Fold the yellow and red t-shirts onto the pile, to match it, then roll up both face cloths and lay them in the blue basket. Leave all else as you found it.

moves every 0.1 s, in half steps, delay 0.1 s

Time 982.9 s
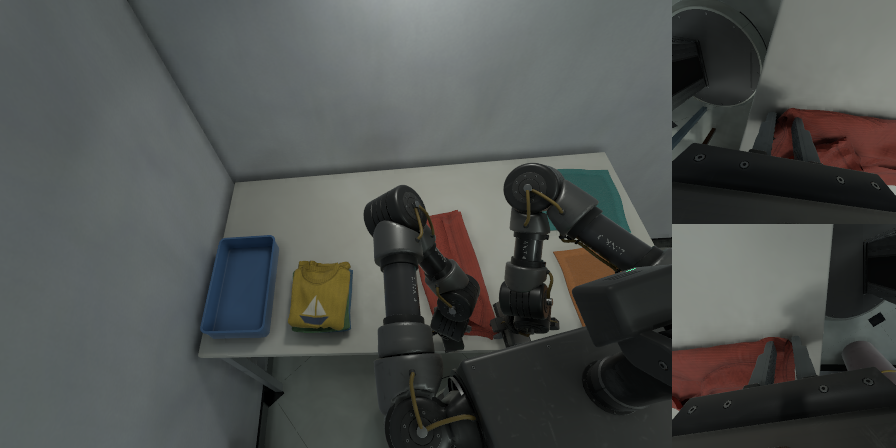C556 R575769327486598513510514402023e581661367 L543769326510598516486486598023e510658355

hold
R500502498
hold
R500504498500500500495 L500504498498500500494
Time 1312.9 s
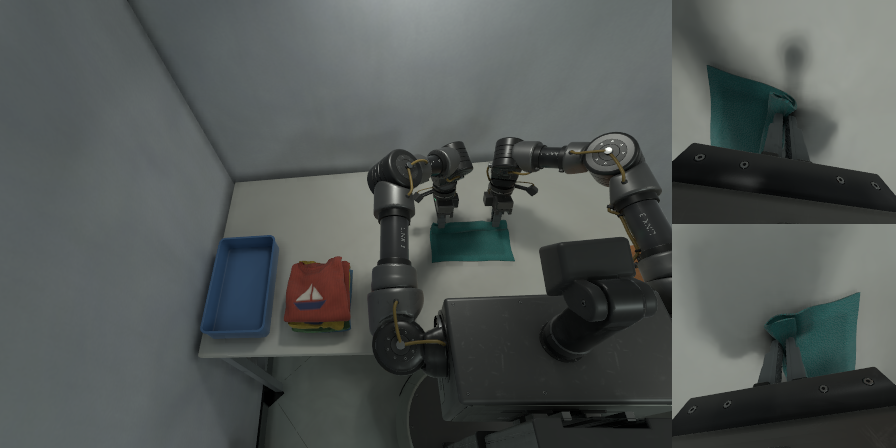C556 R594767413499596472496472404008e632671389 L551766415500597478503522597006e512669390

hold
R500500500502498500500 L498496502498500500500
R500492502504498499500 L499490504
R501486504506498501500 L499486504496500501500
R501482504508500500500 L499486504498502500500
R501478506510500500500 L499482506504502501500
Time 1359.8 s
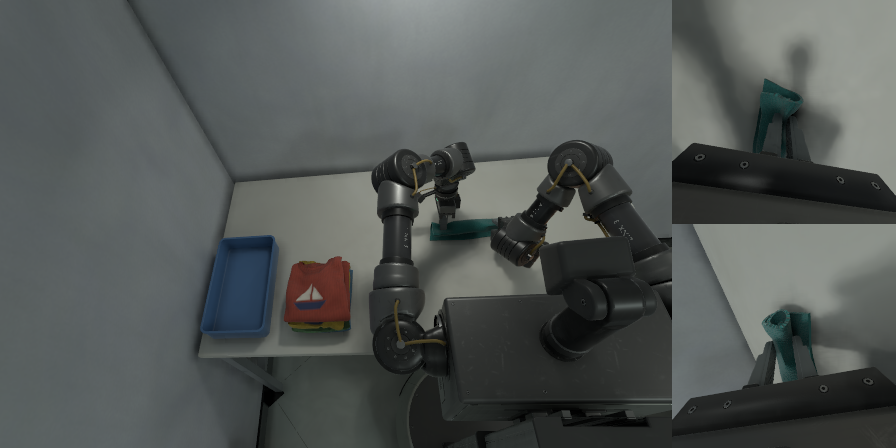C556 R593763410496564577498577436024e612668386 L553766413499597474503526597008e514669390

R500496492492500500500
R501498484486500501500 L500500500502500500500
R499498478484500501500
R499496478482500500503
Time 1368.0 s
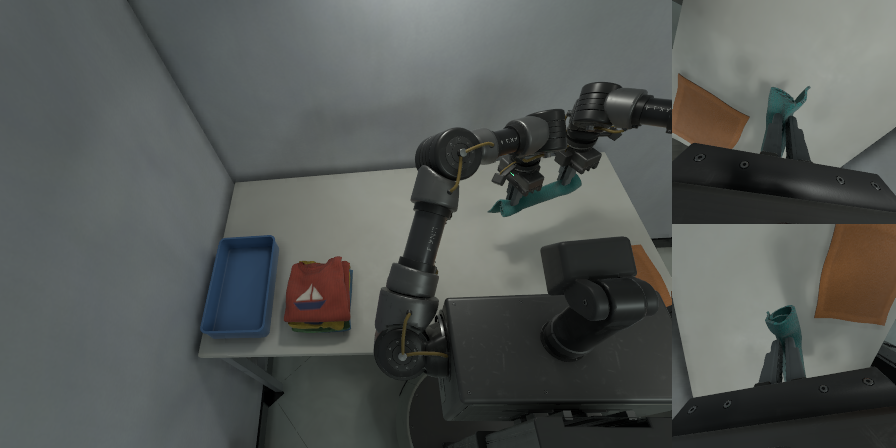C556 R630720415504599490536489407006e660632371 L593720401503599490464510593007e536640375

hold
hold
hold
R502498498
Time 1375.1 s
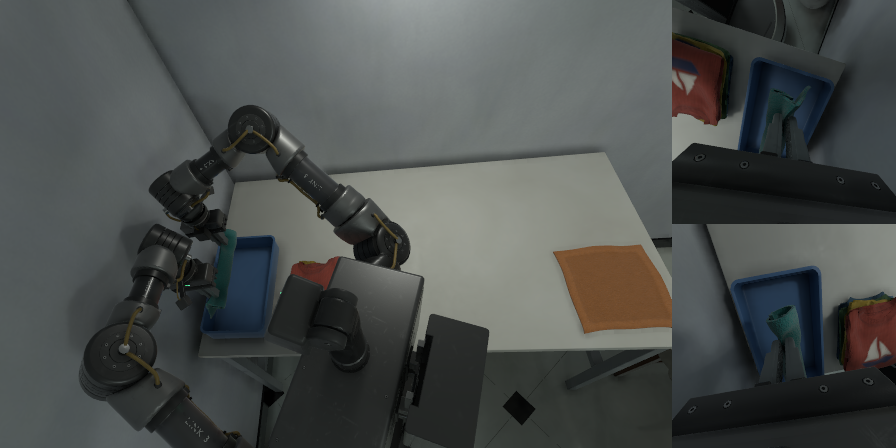C556 R387720387510599500599490503006e439632399 L387720347511599500401511497007e394640282

R501496494 B509500485
R501496494 L505496493
hold
hold
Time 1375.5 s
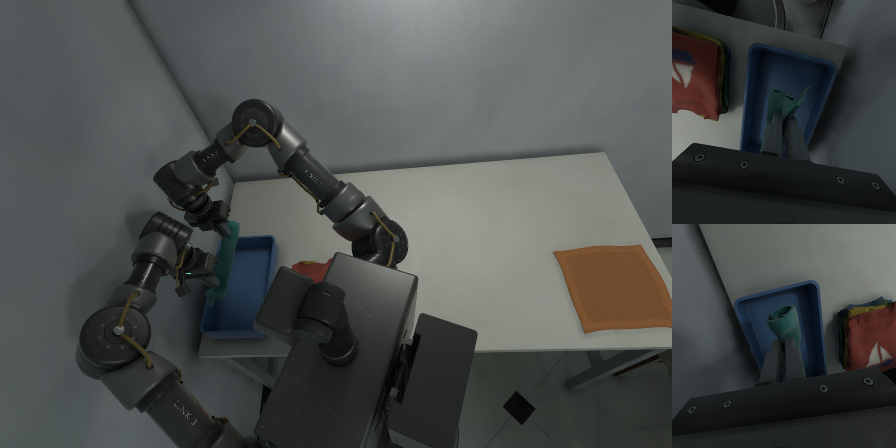C556 R387720392510599500599490499006e440632404 L386720352511599499401511501007e389640290

hold
hold
hold
hold
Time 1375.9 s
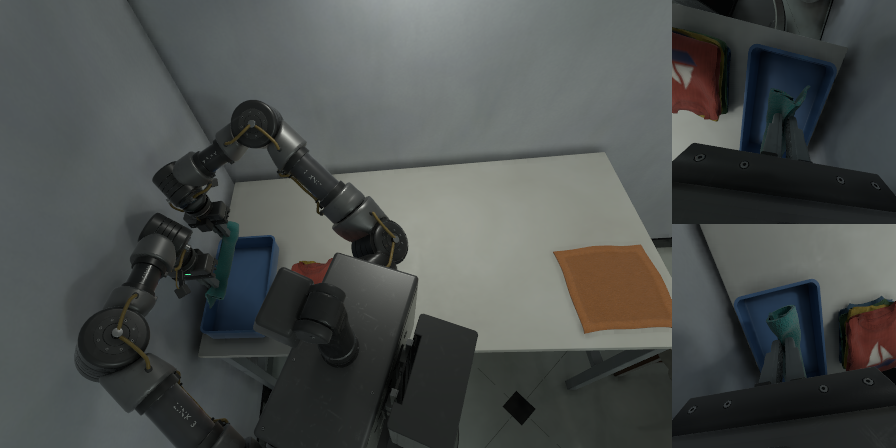C556 R387720392511599500599489499006e440632403 L386720352511599499401511501007e389640289

hold
hold
R500500500
R500500500
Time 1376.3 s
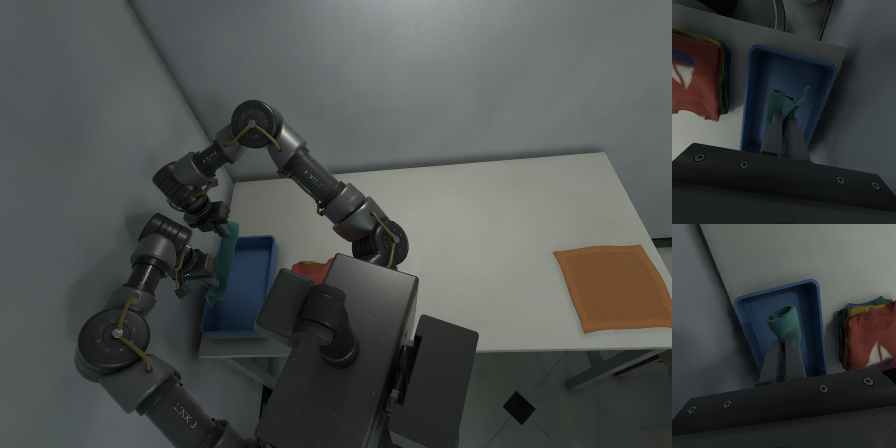C556 R387720392510599500599490499006e440632403 L386720351511599499401511501007e389640289

R502504500 L502504500
R511528496500502498500 L511528496500502498500
R523554491499502496500 L521554492501502496500
R526570488499504494500 L525570491501504496500
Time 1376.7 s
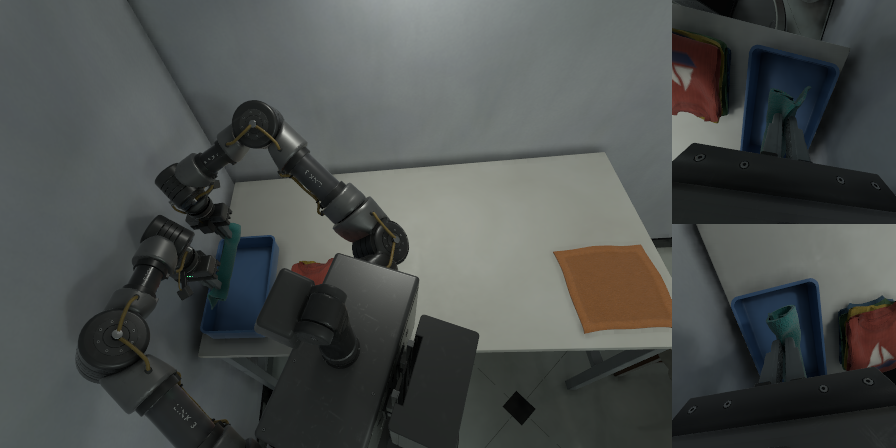C556 R389723391511599500599489499006e440633404 L388723351511599499401511502007e388641289

R525570491e488552531 L523570491501504496500
R521564492501504496500e485552526 L519564494501504494500
R519560494501504494500 L517560494
R513556495 L513556495499502496500
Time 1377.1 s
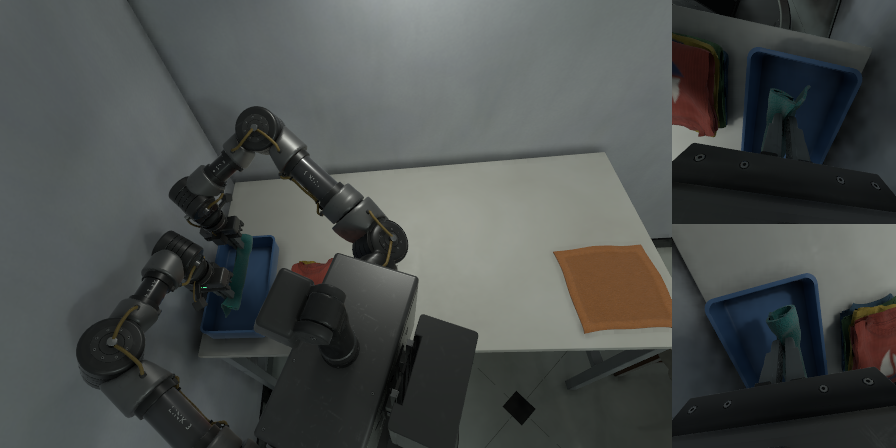C556 R393737390514599500599486497006e438642410 L392737350515599500401515503007e382650288

R509552496499500494500 L511552496499502494500
R509548496499500494500 L509550496501500494500
R507546496 L508546498501500494500
R506544499501500496500 L505544497501500494500
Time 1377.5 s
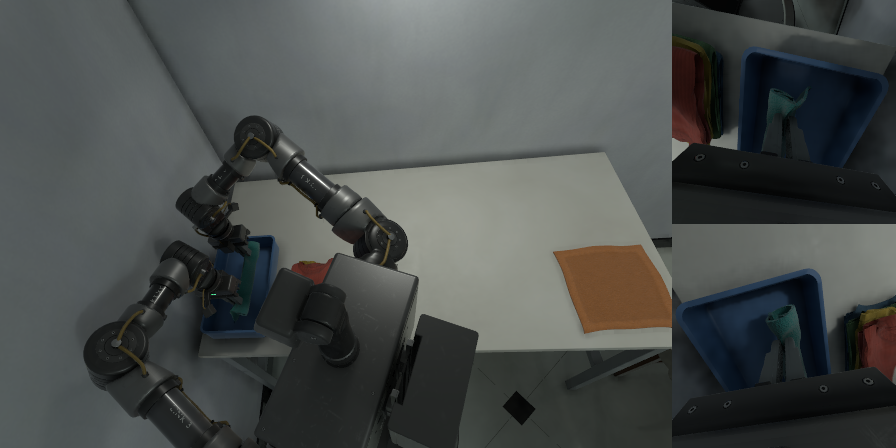C556 R395747389518598499598482496006e434649411 L394747349518598499402518503007e379658289

R506538499501500494500 L504538499
R504524499 L504524499e498512502
L502508500500502498500
R500500500
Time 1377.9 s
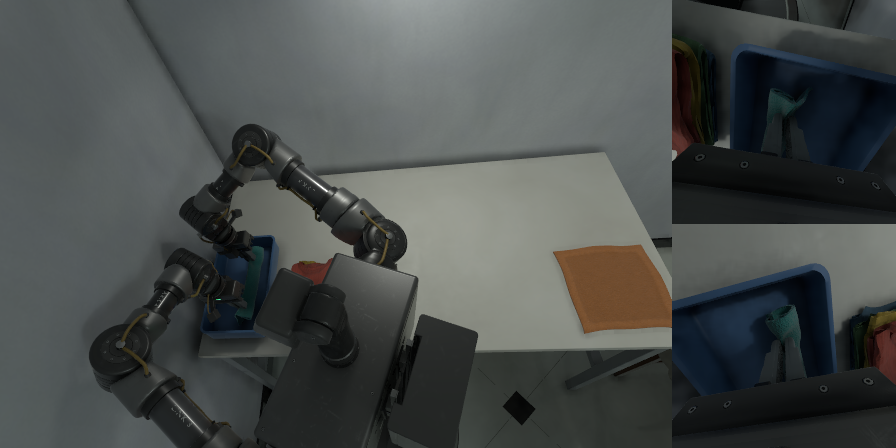C556 R396754389521598499598479496006e431655411 L395754349520598499402520503007e378664290

hold
hold
hold
hold
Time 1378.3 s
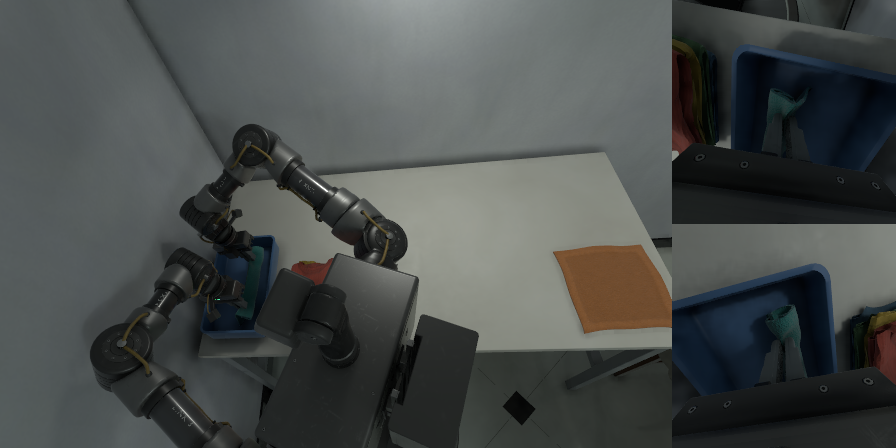C556 R396754389521598499598479496006e431655411 L395754349521598499402521504007e378663290

R500498498
hold
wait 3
R498506500 L498506498
R494512499 L493514497500498500500
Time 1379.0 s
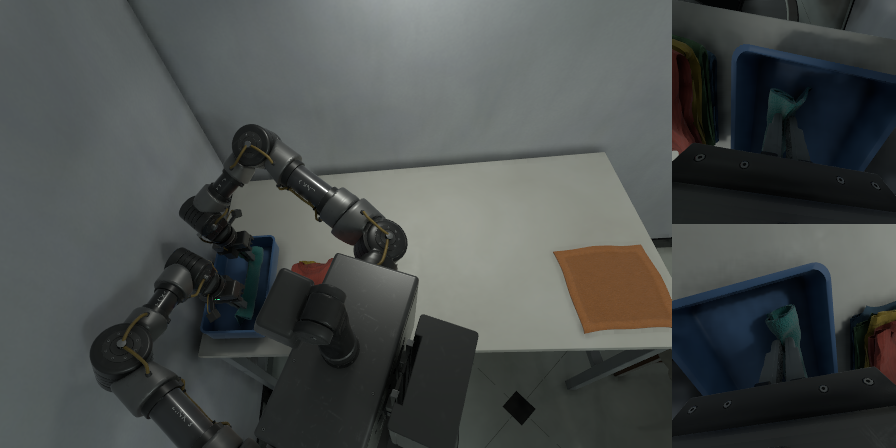C556 R396754388521598499598479496006e431655411 L395754349521598499402521504007e378663290

R490518500 L489518498
R488516501 L487516499
R488514501e492522502 L486514501
R486512501 L484514501
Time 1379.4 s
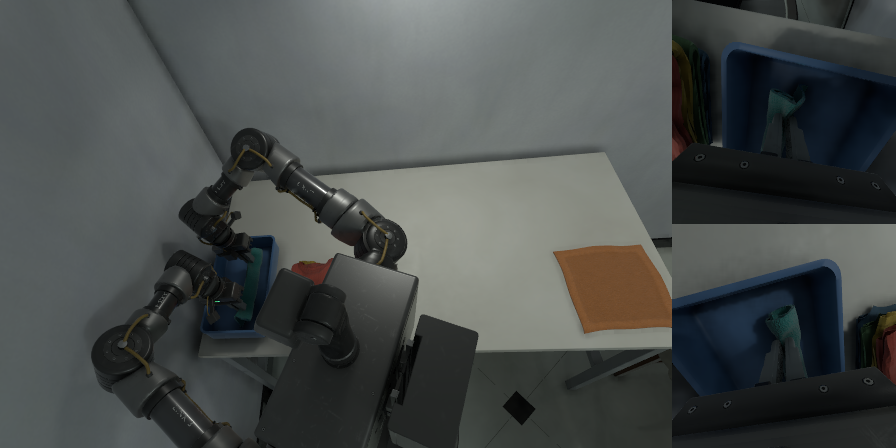C556 R394757389521598499598479497006e430657410 L393756348521598499402521503007e378665290

R482512502 L482512500
R480512500 L480512500
R477510499 L478510501
R477510499 L478510501
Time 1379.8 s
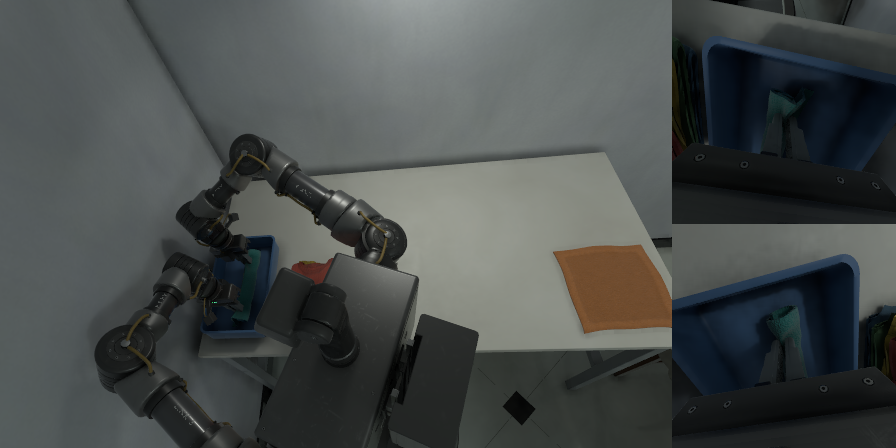C556 R391759389521598499598479496006e427661408 L389759349521598499402521503007e377667290

R478512501 L478510501
R478512503500500502500 L480512500
R480510500 L480512500
R480510500 L480510500500500502500
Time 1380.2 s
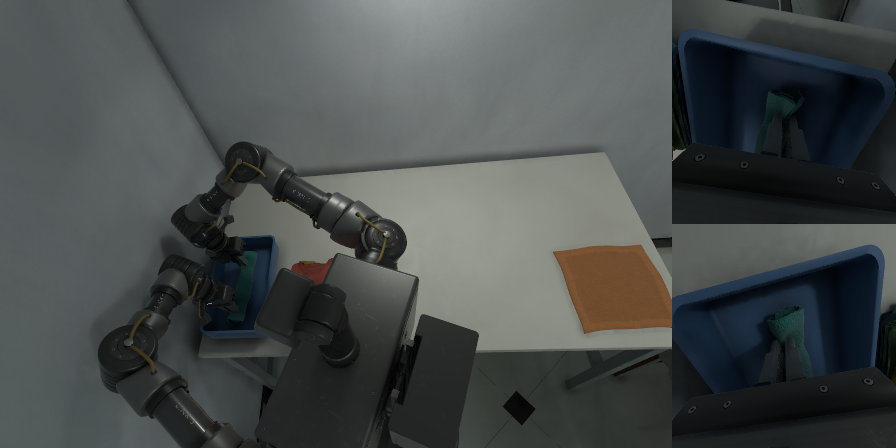C556 R386761389521598499598479497006e424663405 L385761349521598499402521503007e377669291

R480510500498500502500 L480508500
R480510500 L480508500
R486506501 L486506501500500502500
hold
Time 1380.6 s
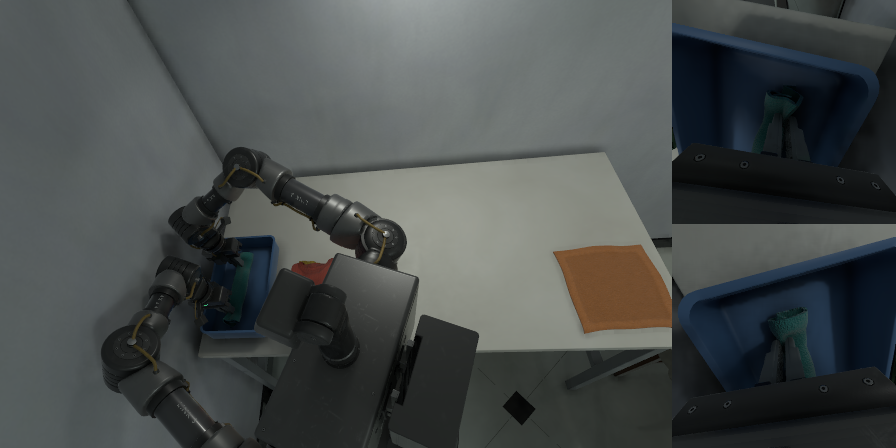C556 R382763389519598499598481497006e422665403 L381763349520598499402520503007e377670291

hold
hold
R500488500 L500490500
R502474502502502500500 L502476500502502498500
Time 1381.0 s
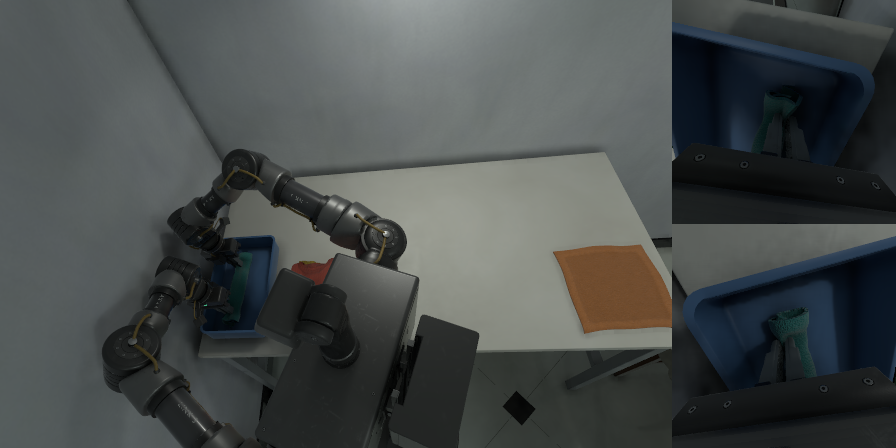C556 R382763389519598499598481497006e422665403 L380763349519598499402519503007e378670291

R506464501502502498500 L506466499
R512462499 L510464500499502496500
R522460497501500494500 L520460500499500494500
R531458500500500490500 L531458500500500490500
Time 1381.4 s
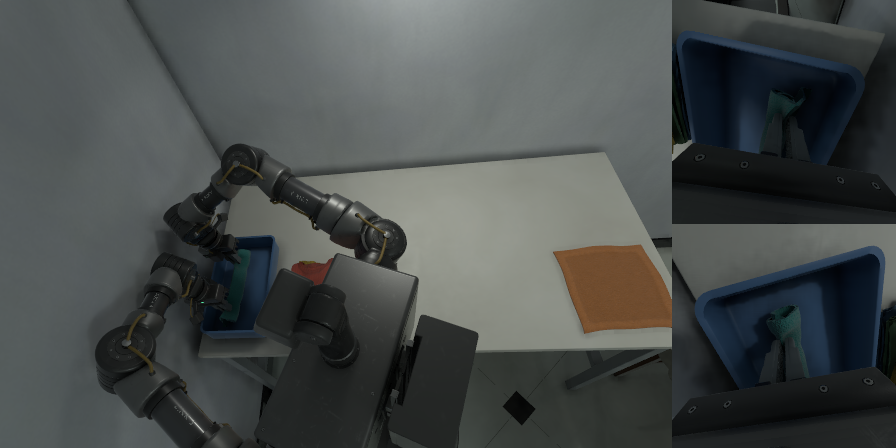C556 R383756389520598499598480496006e423661403 L381757349521598499402521504007e377667290

R543462499499500486500 L542462497499500488500
R546468496499500486500 L548470496499502486500e501482494
R549480498499500486500 L549480498499502486500
R545490499499500486500 L545490499499500486500
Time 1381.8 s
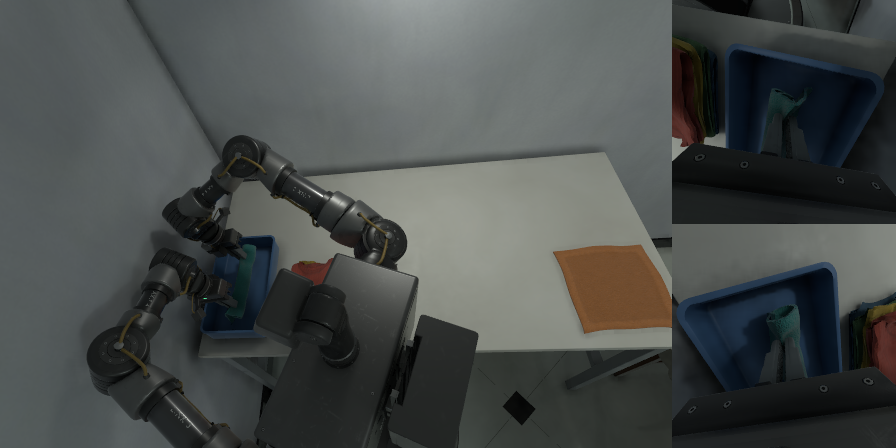C556 R391749388528596499596472496006e426656404 L390750349528596499404528504007e377663289

R541496500499500486490 L541496500499500486500
R536498498499500488500 L536498498499500486500
R524498499500500492500 L524498497
hold
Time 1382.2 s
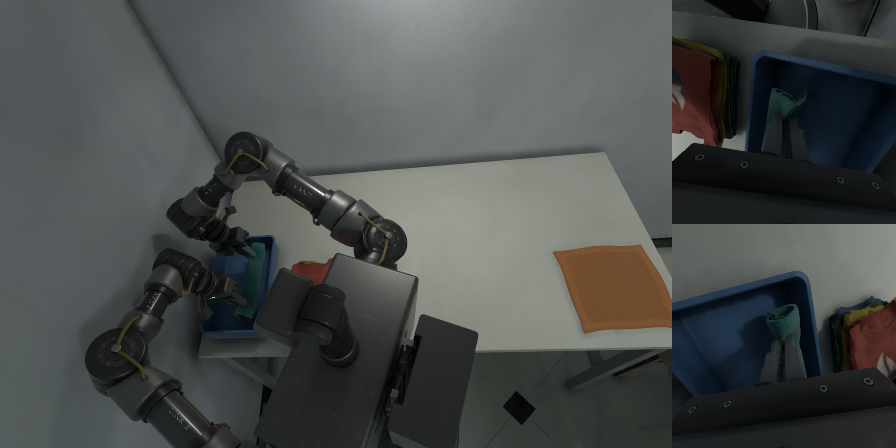C556 R399748389536593499593464496005e427655406 L397749348537593499407537503007e377664288

hold
hold
hold
R502500500500500498500
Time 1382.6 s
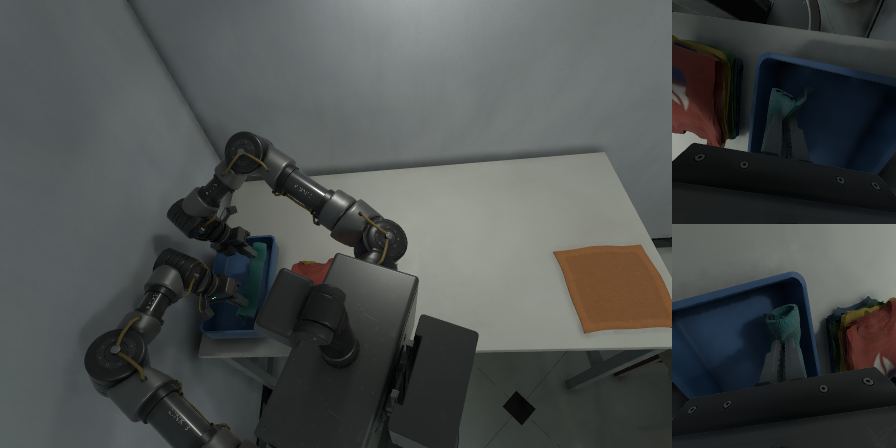C556 R399748388537593499593463496005e427655406 L398749348537593499407537503007e376664288

hold
hold
hold
hold
hold
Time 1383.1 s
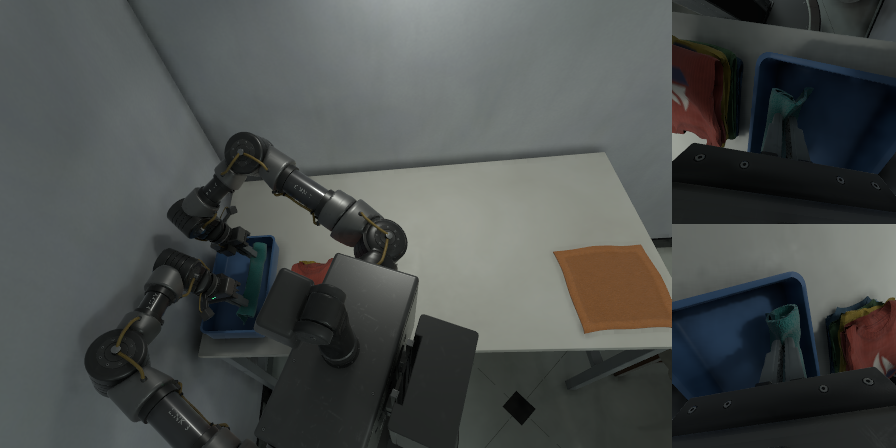C556 R400748388537593499593463497005e427655406 L398749348537593499407537503007e376664288

hold
R506486499500500498500e502476489 L508486500501500496500
R512474498501500496500e505462483 L514472499501500494500
R512468498501500494500e504462481 L514466499501500494500
R510474498499500494500 L510472500499500494500
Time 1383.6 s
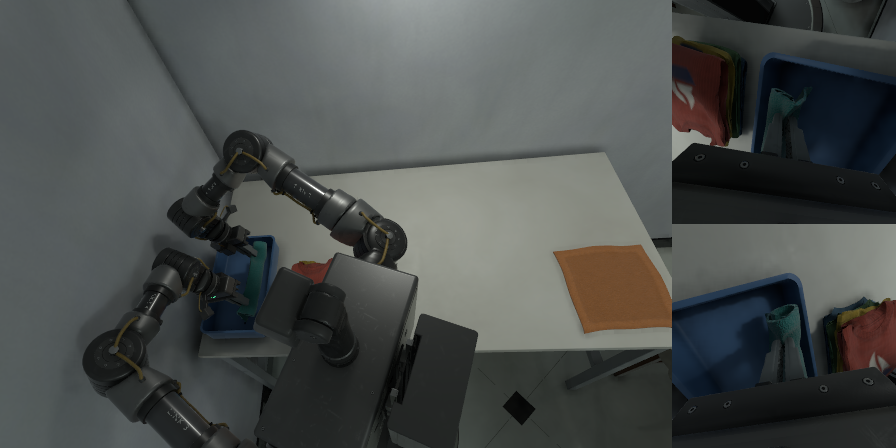C556 R400747389538593499593462497005e428652404 L399747348538592499408538504007e376663287

R506482499498500492500 L504480501499500494500
R502490500 L502490502499500494500
R496498499 L496498499
R488504501 L489506498
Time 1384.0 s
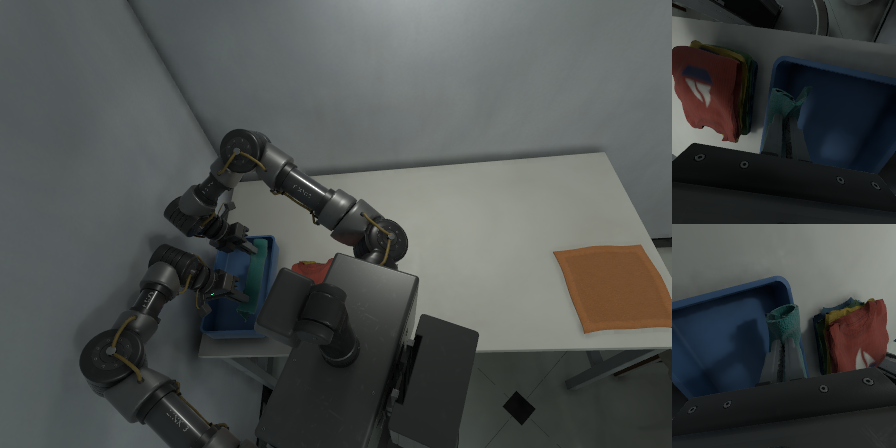C556 R402742388542591498591458497005e427649402 L401742349542591498409542503007e376661287

R482510500500500500500 L482510500500500502500
R476514501500500502500 L476514501
R474514501501500506500 L472514502501500506500
R472512502502500508500 L471512500502500508500
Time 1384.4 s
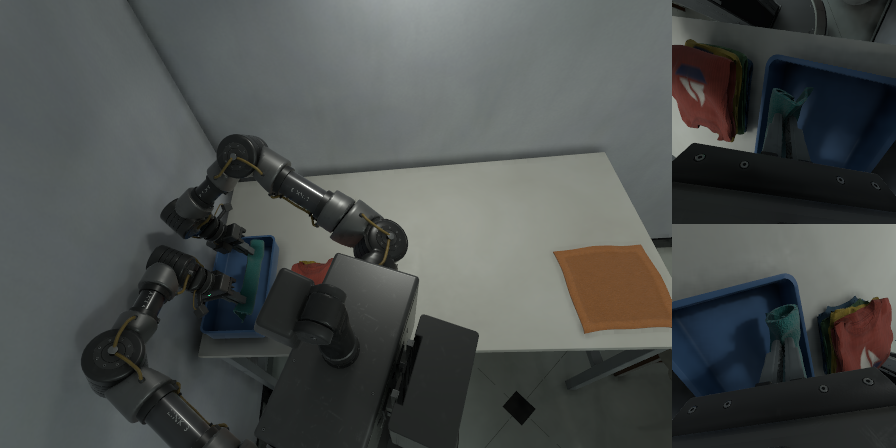C556 R399744388541591498591459497005e425650400 L397744348541591499409541503007e377662287

R471510500500500510500 L471510500500500510500
R471510500500500510500 L472510502500500510500
R472512502501500512500 L472512502500500510500
R470512502501500512500 L469512500501500512500
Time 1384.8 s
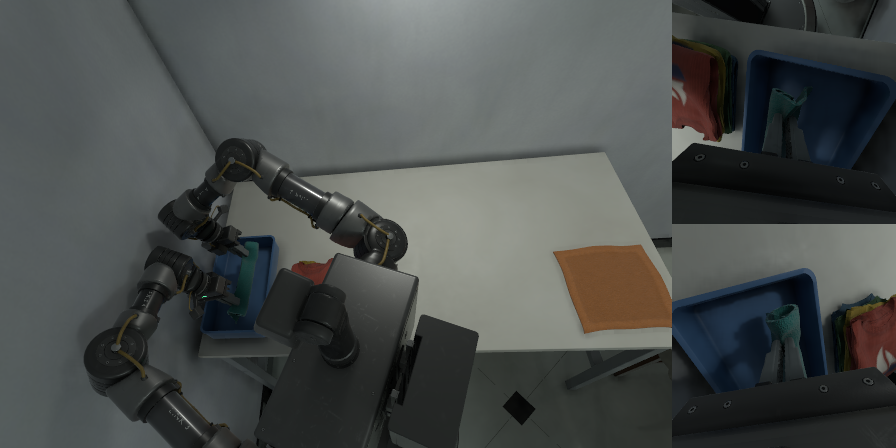C556 R393746388536593499593464497005e424652399 L392746349536593499407536504007e377662288

R467512501501500514500 L467512501501500514500
R467512501501500514500 L469512500501500514500
R469516500501500514500 L469514500501500512500
R469518500501500512500 L470516502501500512500
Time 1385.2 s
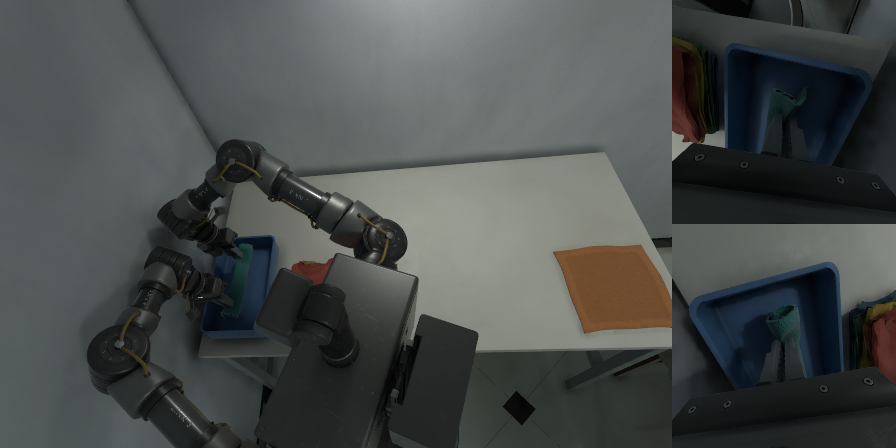C556 R387749389528596499596472497005e424654400 L385749349528596499404528504007e378662289

R470520502500500510500 L470520502501500512500
R472520502500500510500 L474522501500500510500
R476520501500500510500 L476522501500500510500
R480522500500500510500 L478522501500500510500
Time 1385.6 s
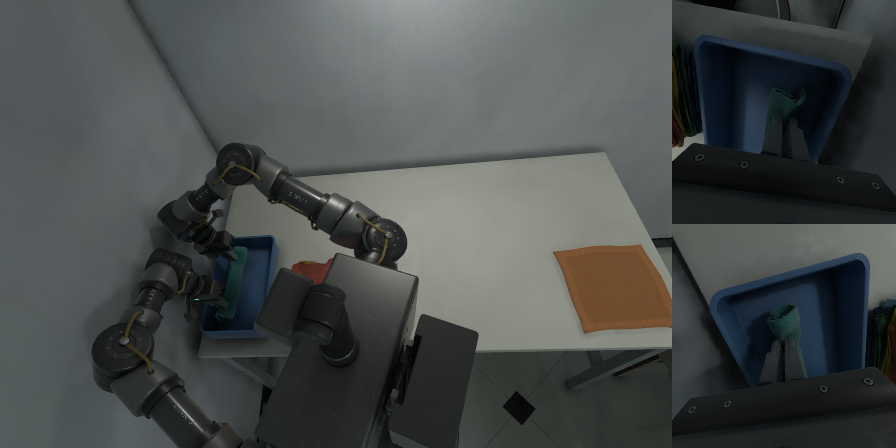C556 R381753389521598499598479497005e423657400 L380753349521598499402521504007e378663290

R482524500500500510500 L482522500500500510500
R485522499500500508500e499528513 L486522501502500508500
R490514500e500520510 L492516500
R496506501501500504500
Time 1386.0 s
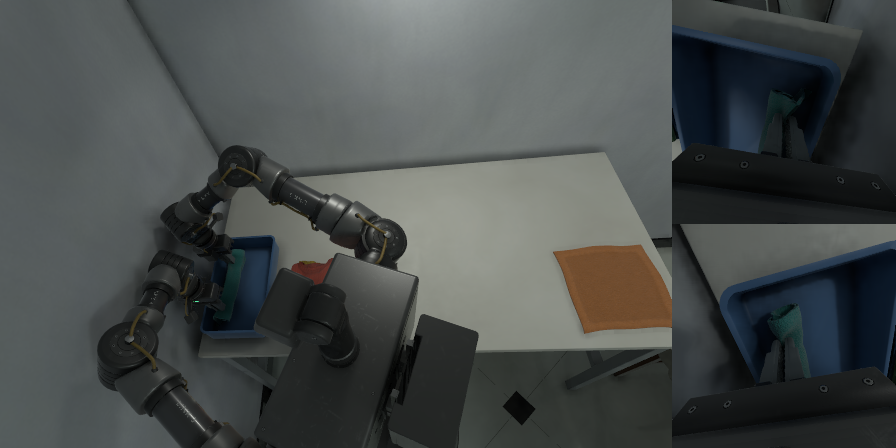C556 R377757389516599500599484496005e422661401 L376756349515599499401515504007e379666291

hold
hold
L500498500
hold
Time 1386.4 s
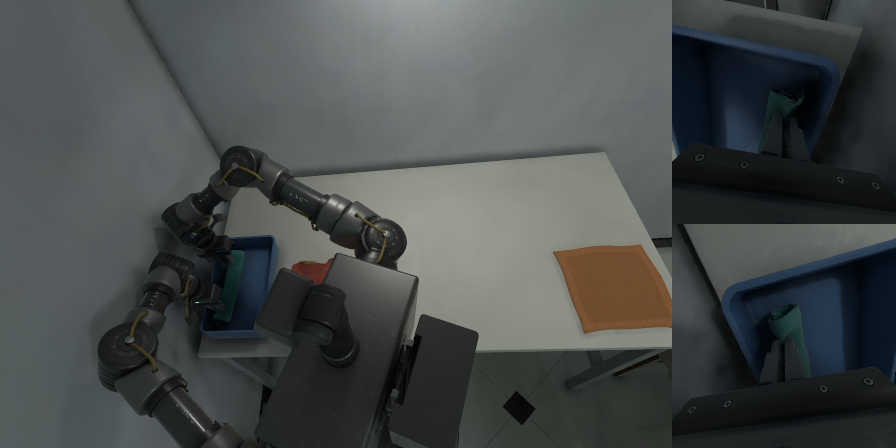C556 R377758389513599500599487496005e422662402 L376758349515599500401514504007e378666291

R506490501500500498500 L504488499
R514470499499500496500 L512470499500498498500
R524452499499500494500 L524454497499498496500e505466495
R535446499500500492500 L532448497499500494500e507462494
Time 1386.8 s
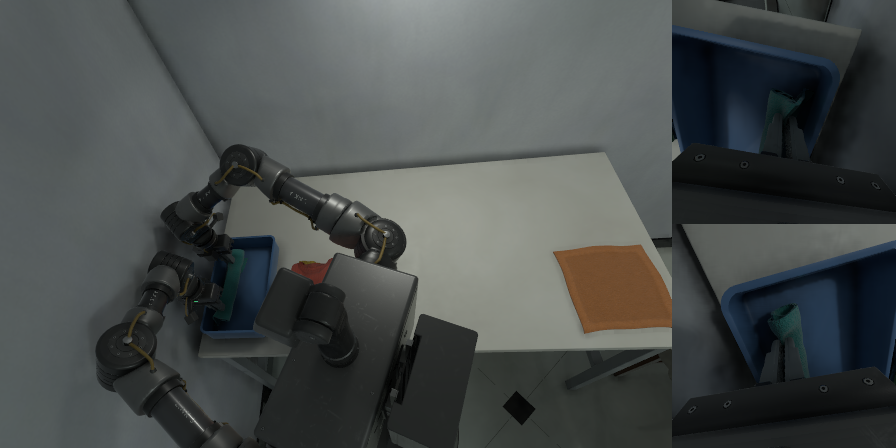C556 R378756389515599499599485496005e423660402 L376756349515599500401515503007e378665291

R547448498500500492500 L544448497499500494500e507464492
R559448498500500492500 L555446499498500492500e506464489
R569450496498500492500 L569448498498500492500
R577454498498500490500 L577452498500500492500
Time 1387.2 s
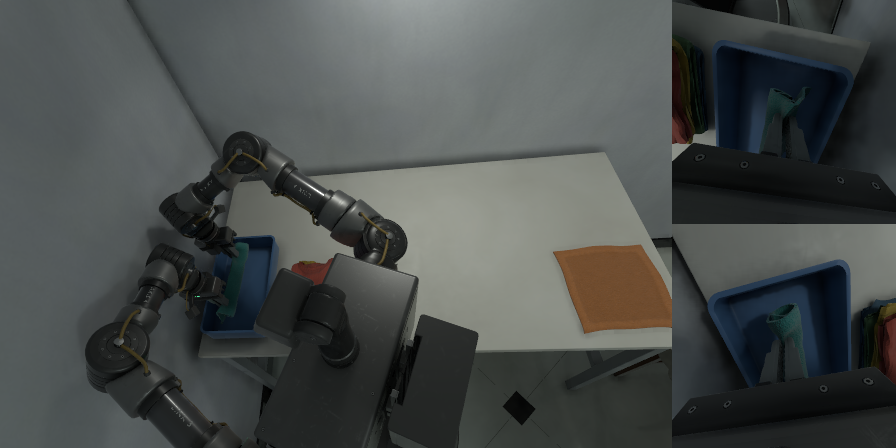C556 R386745389520598500598480497005e428653405 L384745349519598499402519503007e379658289

R581462497498500492500 L583462497501500494500
R581470497501500494500e549460529 L581470497499500494500
R579478496e548458523 L579478496499500496500
R577484496499500496500e546470523 L575486496499500496500
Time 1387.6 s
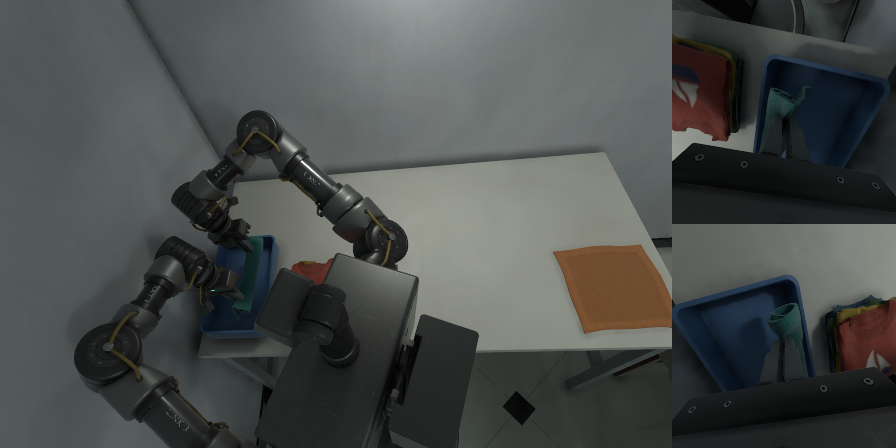C556 R402738388524597499597476497005e438646412 L400737348523597499403523503007e380653288

R569492496 L569492496
R559500498499500496500 L559502498
R549508498 L549508500
R538512498 L538514498
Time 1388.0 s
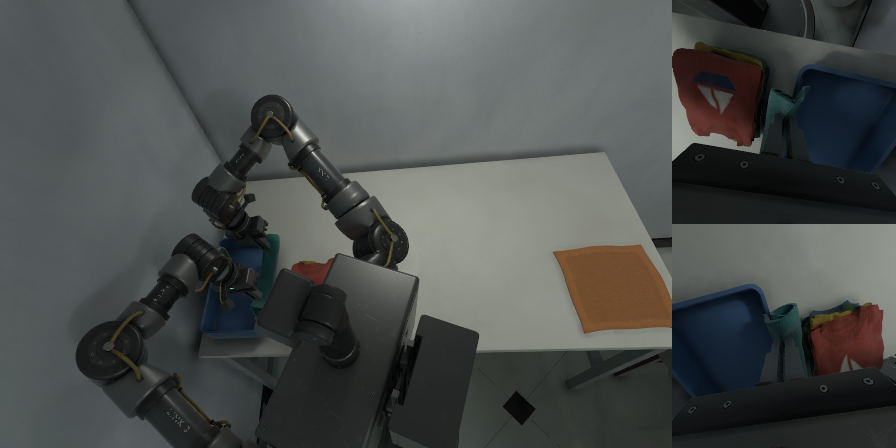C556 R415736388525597499597475497005e446642418 L414735348524597499403524503007e381653289

R526516499 L526516499
R514522499 L514520499
R506528499 L506526499500500498500
R502532500 L502532500
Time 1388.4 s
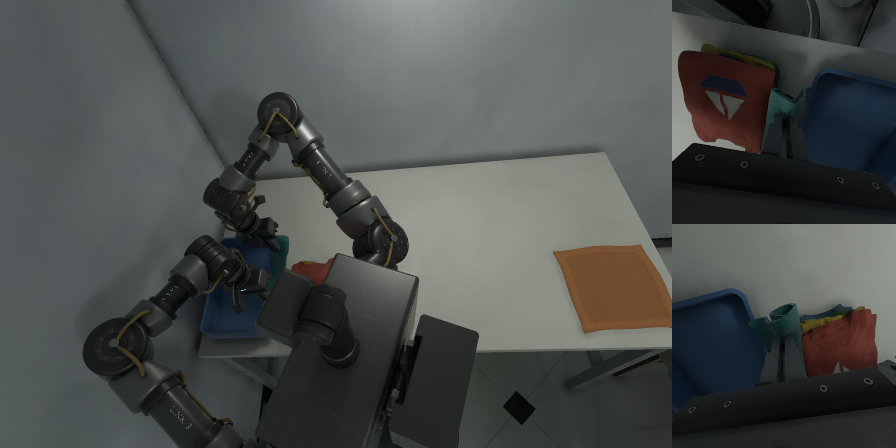C556 R421739388526597499597474497005e448644421 L420739348525597499403525503007e382656291

R500526500 L500528500
hold
hold
hold
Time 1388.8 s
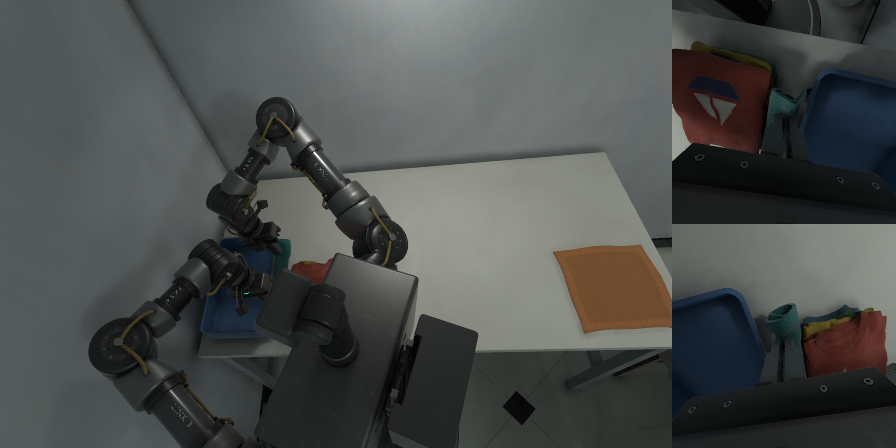C556 R421744388526597499597474497005e447647422 L420744348525597498403525503007e381660292

L502500498
R500500500
L500500500
hold
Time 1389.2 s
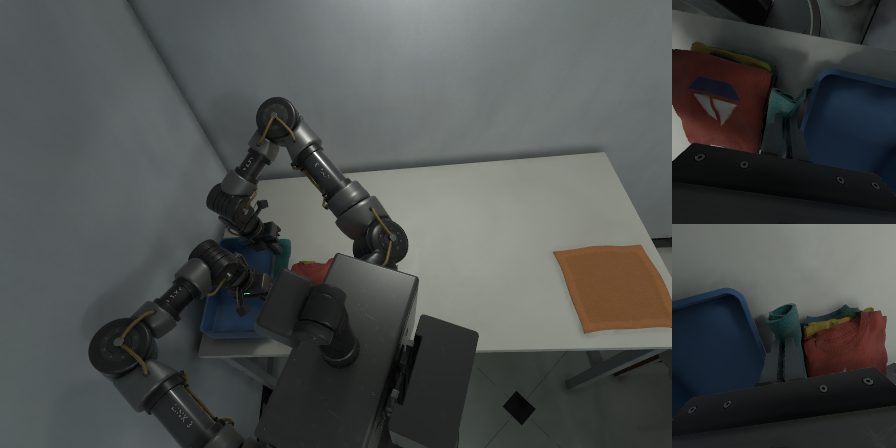C556 R421744388526597499597474497005e447647422 L420744347525597499403525503007e381660292

hold
hold
hold
hold
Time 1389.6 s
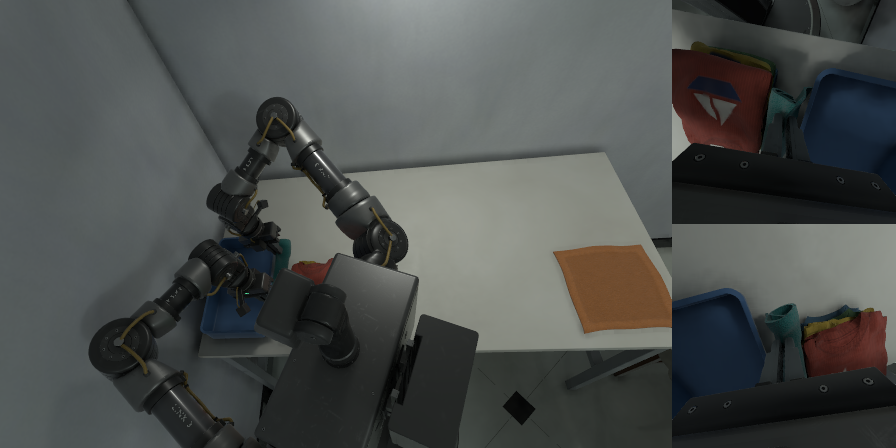C556 R421744388526597499597474497005e447647422 L420744348525597499403525503007e381660292

hold
hold
hold
hold
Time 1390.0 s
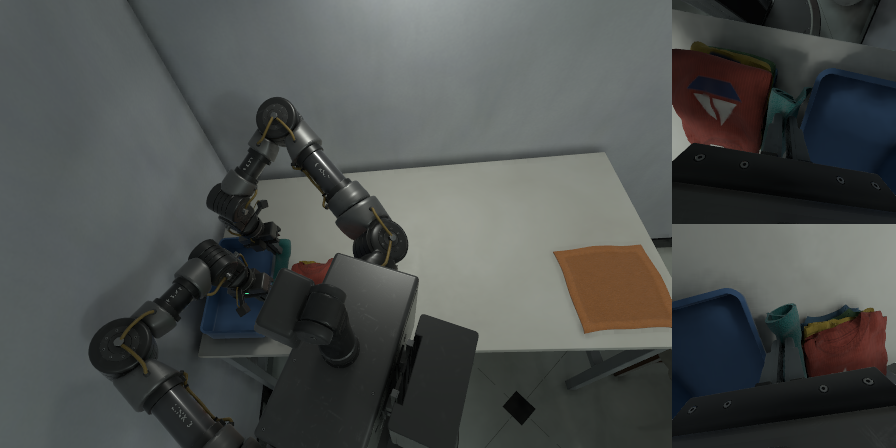C556 R421744388526597499597474497005e447647422 L420744348525597499403525503007e381660292

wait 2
R494506499500500498500 L494506499502500498500
R488512501 L487512499
R482512500 L481512498502500498500
R480506500 L480506500e494498493
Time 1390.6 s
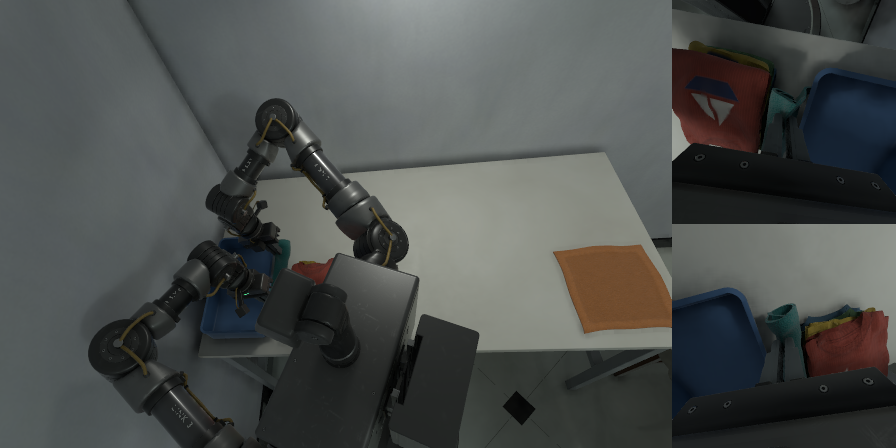C556 R420745388526596499596474497005e446648421 L419745348526597499403526503007e380661291

R480500500 L480502500e497494495
R480498500 L480500500
R480500500 L480500500
R480502500 L480500500
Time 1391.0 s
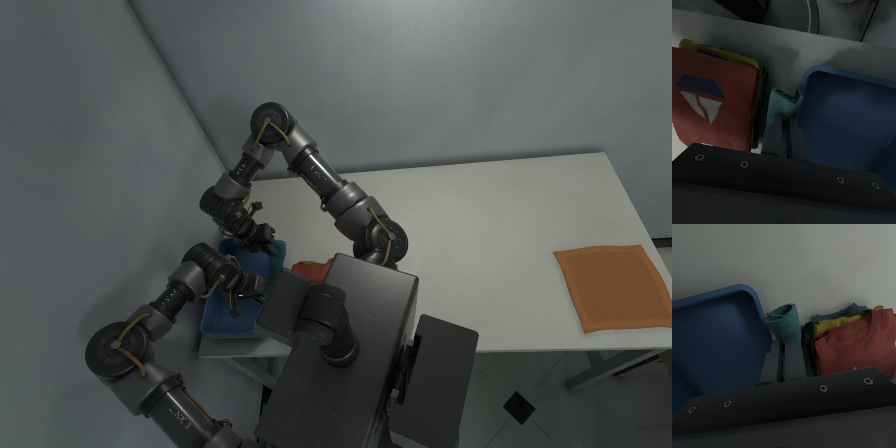C556 R416745388526596499596474497005e443649419 L415746348526597499404526503007e379660290

R480502500500502502500 L480500500
R482502500 L480502500500500502500
R480502500500500502500 L480502500
R480504500500500502500 L480504500501500504500
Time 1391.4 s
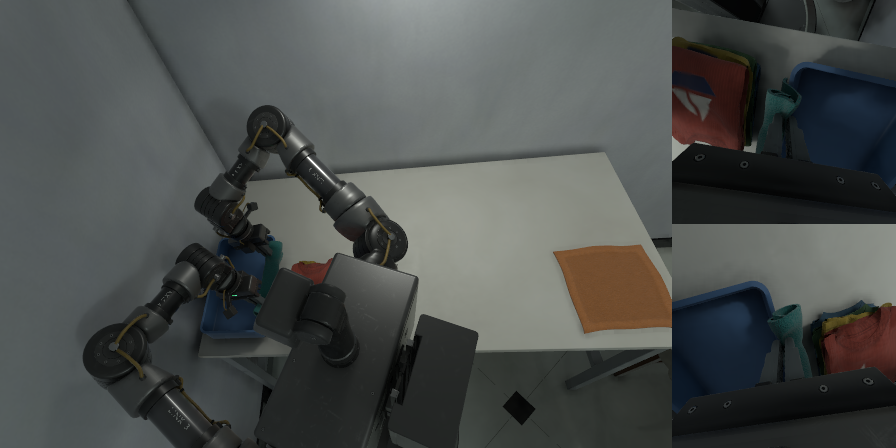C556 R412746388525597499597474496005e441649418 L411746348526597500403526503007e379660289

R480504500501500504500e494498493 L480504500501500504500
R482504502e497498495 L482506502499500504500
R488502502e497498496 L488504501
R496502501500500502500e498500498
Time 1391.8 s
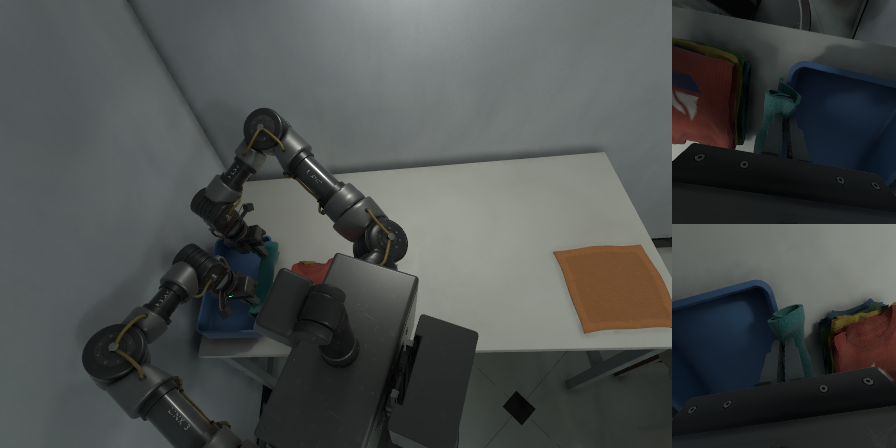C556 R408747388524597499597476496005e439649416 L407747348523597500403523503007e379660289

hold
hold
hold
hold
R498490498498500500500 L500490500
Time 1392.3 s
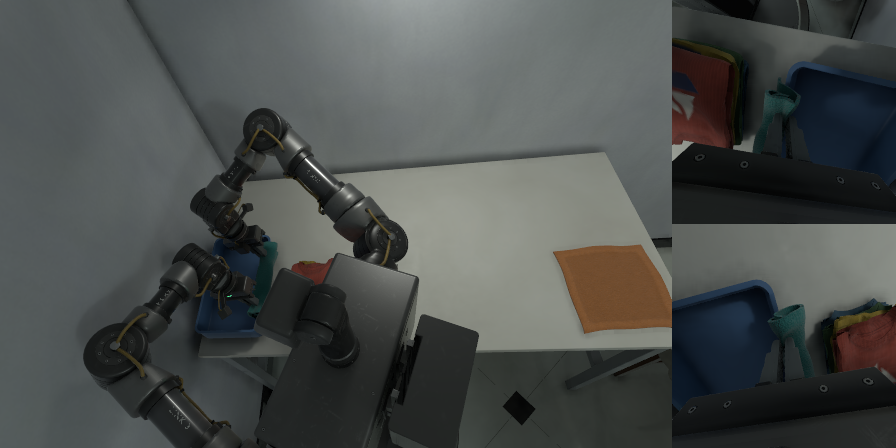C556 R408747388523597499597477496005e439649416 L406747348523597499403523503007e379660289

R494482499 L496482501500500502500
R486484501 L490484502
R482494500500498502500 L482494502501500504500
R475500499 L476500501
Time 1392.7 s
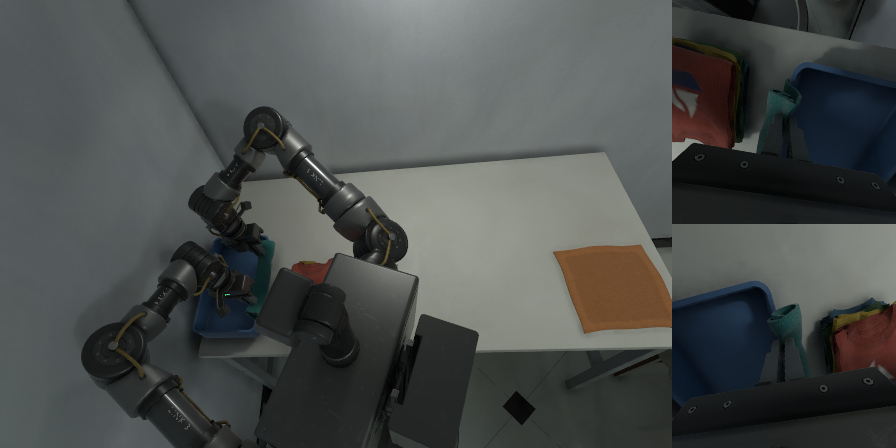C556 R407745388522597499597478496005e440648416 L406745348522597499403522503007e379658289

R473504499500500502500 L473502499
R478506501501502504500 L476506501501500504500
R482512502501500506500 L480512500
R486518501499500506500 L486518501499500506500
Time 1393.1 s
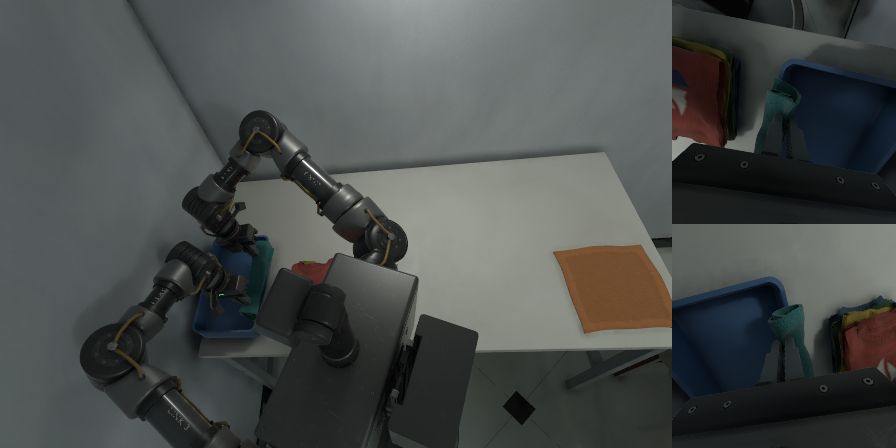C556 R402745388521598499598479496005e437649414 L400745348521598500402521504007e379658289

R488522501499500506500 L488522501499500506500
R490524500 L492524500
R494524499 L494526499
R494526499 L496526499
